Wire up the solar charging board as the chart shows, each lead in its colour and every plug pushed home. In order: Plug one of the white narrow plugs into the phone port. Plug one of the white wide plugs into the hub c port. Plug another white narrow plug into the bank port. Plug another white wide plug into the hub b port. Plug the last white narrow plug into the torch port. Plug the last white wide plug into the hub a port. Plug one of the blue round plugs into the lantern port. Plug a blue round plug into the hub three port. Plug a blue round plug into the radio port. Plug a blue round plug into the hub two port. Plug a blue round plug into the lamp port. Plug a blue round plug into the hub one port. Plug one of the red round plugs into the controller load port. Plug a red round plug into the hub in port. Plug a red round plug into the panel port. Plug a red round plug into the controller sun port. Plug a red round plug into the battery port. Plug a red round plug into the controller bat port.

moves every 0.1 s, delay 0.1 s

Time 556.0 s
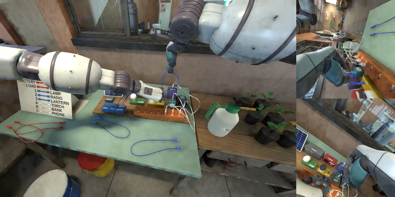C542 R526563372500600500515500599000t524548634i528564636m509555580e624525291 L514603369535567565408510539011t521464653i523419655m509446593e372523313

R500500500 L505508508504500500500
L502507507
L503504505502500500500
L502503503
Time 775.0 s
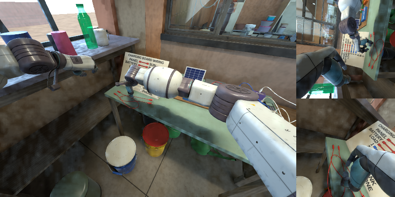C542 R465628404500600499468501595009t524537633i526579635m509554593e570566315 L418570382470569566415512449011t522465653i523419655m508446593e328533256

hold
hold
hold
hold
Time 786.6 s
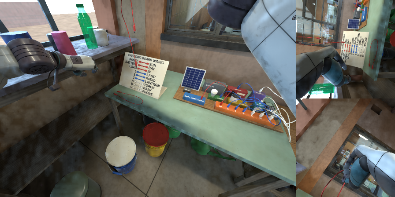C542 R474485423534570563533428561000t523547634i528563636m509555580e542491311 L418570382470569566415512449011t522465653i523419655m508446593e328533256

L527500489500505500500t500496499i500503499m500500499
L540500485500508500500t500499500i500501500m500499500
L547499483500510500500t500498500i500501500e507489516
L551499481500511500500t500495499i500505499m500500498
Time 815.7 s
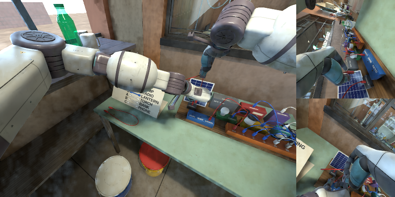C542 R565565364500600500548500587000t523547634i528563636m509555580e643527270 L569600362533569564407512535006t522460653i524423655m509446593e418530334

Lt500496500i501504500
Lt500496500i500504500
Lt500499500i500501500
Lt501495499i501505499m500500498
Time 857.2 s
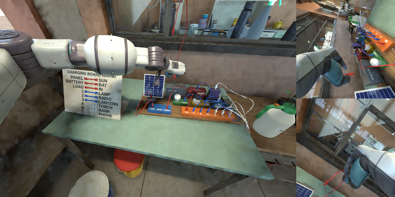C542 R539495408505596529514471595000t524548634i528564636m509556580e610498294 L539583397509569572401512500011t521464653i523420655m509446593e400528329

hold
hold
hold
hold
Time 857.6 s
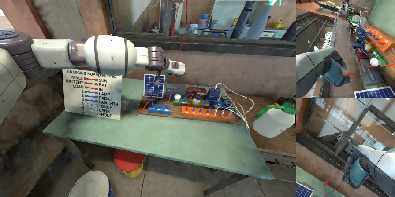C542 R539494408505596529514471595000t524548634i528564636m509556580e610498294 L539583397509569572401512500011t521464653i523420655m509446593e400528329

hold
hold
hold
hold
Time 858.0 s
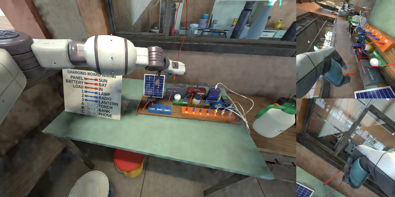C542 R539494408505596529514471595000t524548634i528564636m509556580e610498294 L539583397509569572401512500011t521464653i523420655m509446593e400528329

hold
L501500501
L503502505502500498500
L506504510504500496500
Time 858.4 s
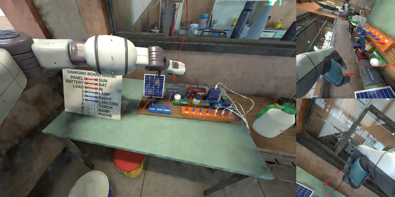C542 R539494408505596529514471595000t524548634i528564636m509556580e610498294 L539583398509569572401512500011t521464653i523420655m509446593e400528329

L506508514505500495500
L506509516505500494500
L504510514505500494500
L503509511505500495500
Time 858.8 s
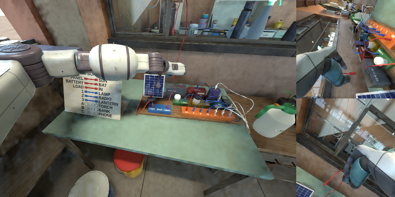C542 R539495408505596529514471595000t524548634i528564636m509556580e610498294 L542586403513563576402520501011t521464653i523420655m509446593e401537330

L501507509504500496500
L501506507503500497500
hold
hold
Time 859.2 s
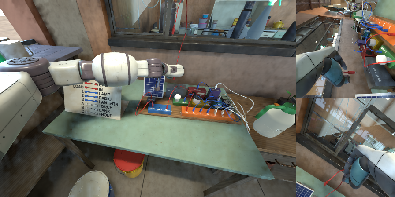C542 R539494408505596529514471595000t524548634i528564636m509556580e610498294 L543588407516559579403524502011t521464653i523420655m509446593e401547330

L500500500
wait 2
L499501499
L498502498
hold
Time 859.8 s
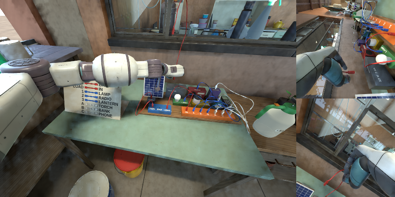C542 R539494408505596529514471595000t524548634i528564636m509556580e610498294 L543588407517559579403525502011t521464653i523420655m509446593e400548329

hold
hold
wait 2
Lt500497500i500504500
Lt500495500i500505500
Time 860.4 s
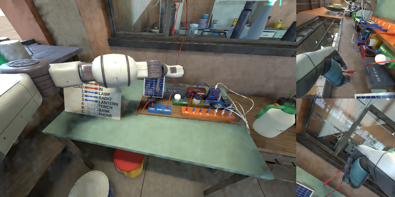C542 R539495408505596529514471595000t524548634i528564636m509556580e610498294 L542589407516559579403525502011t521464653i523420655m509446593e400548329

L501500499i500506500
Lt500496500i501506500
Lt500496500i501505500
Lt500496500
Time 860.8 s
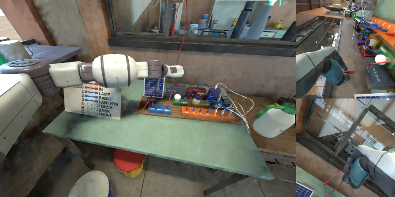C542 R539495408505596529514471595000t524548634i528564636m509556580e610498294 L543589406516559579403525502002t521459653i524427655m509446593e400548329

Lt500496500
Lt500498499i500504499m500500499
Lt499500500i499500500m499500500
Lt500499500i500502500
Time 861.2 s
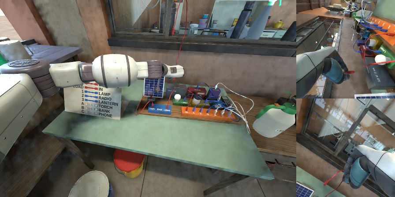C542 R539494408505596529514471595000t524548634i528564636m509556580e610498294 L543589406516559579403525502000t522455653i524431655m509446593e400548329

Lt501495499i501504499m500500498
Lt501495499m501501496
Lt500497499
Li500503499m500500496
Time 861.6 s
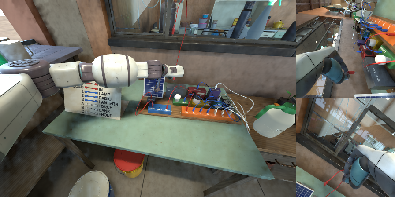C542 R539494408505596529514471595000t524548634i528564636m509556580e610498294 L543589406516559579403525502000t522454653i525432655m508446591e400548329

hold
Lm500499497
Lt500498500i500502500
Lm500499500
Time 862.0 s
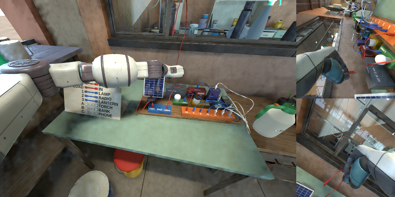C542 R539495408505596529514471595000t524548634i528564636m509556580e610498294 L543589406516559579403525502000t521454653i525432655m509446586e400548329

Lm500500501
Lm500500502
Lt501495499i501505498m500500501
Lt501494498i501506498m500500498
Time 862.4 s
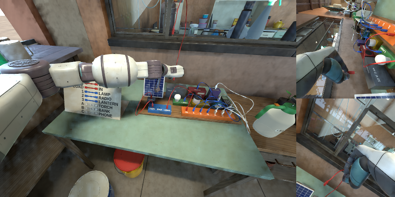C542 R539495408505596529514471595000t524548634i528564636m509556580e610498294 L543589406516559579403525502000t521455653i524432655m509446587e400548329

Lt501493498i501506498m500500496
Li501506498
Lm500500497
Lm500499497
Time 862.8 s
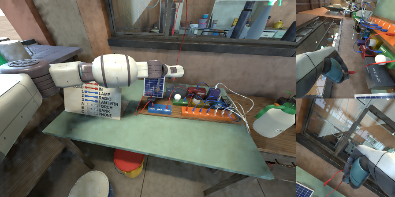C542 R539495408505596529514471595000t524548634i528564636m509556580e610498294 L543589406516559579403525502000t521454653i525432655m509445584e400548329

Li501507498
Lm500499498
L500500501t500493498
R504507504 L504503505499500501500m500500498
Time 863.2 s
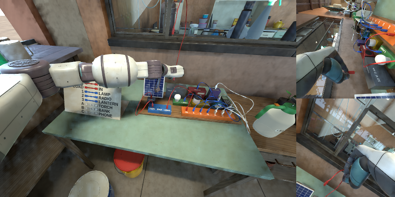C542 R539494408505596529514471595000t524548634i528564636m509556580e610498294 L543589406517559579403525502000t521454653i525432655m509444581e400548329

R510517511 L510508511498500502500t501492498e515491506
R517527517 L517513517497500502500e524489509
R520530521 L520517521496500502500i501508498
R518528519 L519518520495500503500i501508497
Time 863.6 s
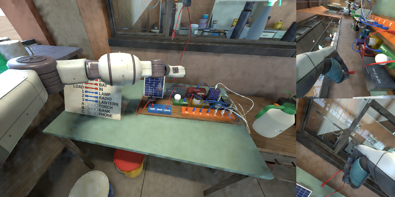C542 R544502412505596529514471595000t524548634i528564636m509556580e612501294 L547593411515562577403523501000t521454653i525432655m509444579e406546331

R514523516 L515518517496500503500t501491498i502509497
R509519510e506510499 L510517511497500502500t501490497i502509497
R506518505e506507498 L505517506497500501500
R503514502 L503514503497500501500
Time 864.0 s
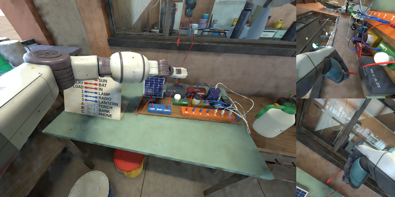C542 R549512418505596529514471595000t524548634i528564636m509556580e614507295 L553600417513566574402519500000t521453653i525432655m509444579e417543334

R501512502 L501512502
R500506501 L501506501499500501500
R500504500 L500504500
hold
